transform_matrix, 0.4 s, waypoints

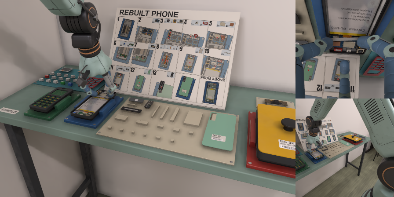R 540 88 45, 31 4 -95, 33 93 15, 45, tips 0 -29 146, 27 15 147, -27 15 146. Camera -39 -345 397, 79 38 -48, 42 -91 -2
matrix: -0.891 0.329 0.314 0.540 0.358 0.933 0.038 0.088 -0.280 0.146 -0.949 0.045; gripper: 0.045; thumb: 0.000 -0.029 0.146; index: 0.027 0.015 0.147; middle: -0.027 0.015 0.146

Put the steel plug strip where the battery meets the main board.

matrix: -0.899 0.352 0.259 0.540 0.370 0.929 0.023 0.088 -0.233 0.116 -0.966 0.052; gripper: 0.050; thumb: 0.000 -0.035 0.147; index: 0.028 0.016 0.147; middle: -0.028 0.016 0.146
